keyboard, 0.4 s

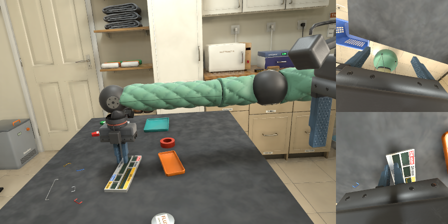R -180 378 701, 0 100 0, 99 0 -12, 12. L 212 155 252, 0 100 0, -6 0 100, 110. Camera 1194, -2 30 95, 100 7 0

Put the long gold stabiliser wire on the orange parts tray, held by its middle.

R> d2 r4 w1 e1 j2 x12
